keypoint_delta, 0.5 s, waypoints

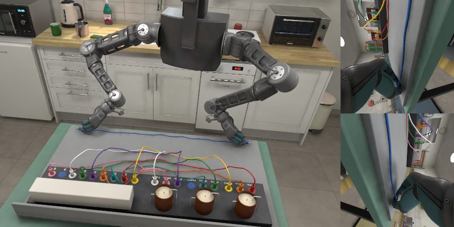R -403 877 1063, -82 56 7, -9 -1 -100, 0, tips 15 36 123, 16 60 124, 6 44 67, -10 40 59. L 380 876 993, 82 57 -8, 9 1 100, 0, tips 15 -37 124, 16 -60 125, 7 -44 68, -10 -41 59. Base. Camera 899, 2 59 81, 100 -3 0

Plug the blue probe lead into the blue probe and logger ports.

R501478489503504498503504507t502517494i504480492m500501496r500502497 L489474489497504498499504507t502484494i503518493m500499495r500498497 B500500500
